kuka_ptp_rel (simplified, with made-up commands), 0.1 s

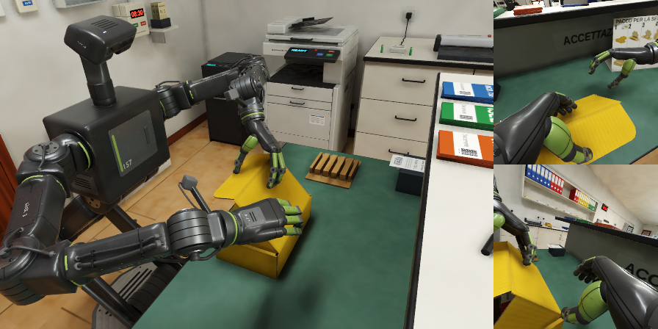R joints 82 49 -70 84 121 -45 -14, 582 -128 975, 2 59 -80, 72 55 43, 64, tips 15 7 125, 21 87 125, 4 85 125, -12 85 121, -27 87 109. L joints 107 36 -88 108 86 -63 86, 473 5 988, -16 -49 -86, -99 6 15, 80, tips 15 1 124, 21 -94 125, 4 -94 125, -13 -95 121, -28 -95 107. Torso joints 289. Base. Camera 798 -637 1460, -40 75 -52, 89 44 -5

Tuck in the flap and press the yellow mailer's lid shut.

R: PTP_REL {A1 0.51, A2 -0.47, A3 -0.67, A4 -0.79, A5 -0.42, A6 -0.23, A7 2.53}
R: GRIP(56.0)
R: SET_thumb({thumb_x 0.0, thumb_y 1.2, thumb_z 0.0})
R: SET_index({index_x 0.0, index_y -1.2, index_z -0.1})
R: SET_middle({middle_x 0.0, middle_y -1.6, middle_z 0.0})
R: SET_ring({ring_x 0.0, ring_y -1.4, ring_z 0.0})
R: SET_little({little_x -0.1, little_y -1.9, little_z 0.0})
L: GRIP(79.4)
